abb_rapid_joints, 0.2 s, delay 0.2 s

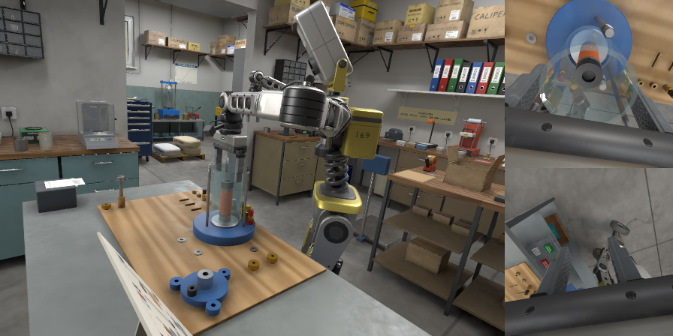R joints 107 70 -87 104 -79 107 -94, 400 -350 1151, 0 0 -100, -76 -65 0, 47. L joints 120 76 -118 127 -84 87 -81, 333 303 1052, 0 0 -100, 76 -64 0, 100. Torso joints 484. Base. Camera 109 1113 1301, 18 -95 -26, -97 -21 9
T_ROB_R: MoveAbsJ [106.6,70.0,-86.8,104.0,-79.5,106.6,-94.4], vmax, fine, tool0;
T_ROB_R: g_MoveTo 46.6;
T_ROB_L: MoveAbsJ [119.9,76.5,-117.7,127.4,-83.7,87.3,-81.0], vmax, fine, tool0;
T_ROB_L: g_MoveTo 100.4;
Set_torso [484.0];
Set_base [0.0,0.0,0.0];

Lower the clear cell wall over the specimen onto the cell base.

T_ROB_L: MoveAbsJ [119.3,76.3,-117.9,127.3,-84.3,86.6,-80.9], vmax, fine, tool0;
T_ROB_L: g_MoveTo 93.0;
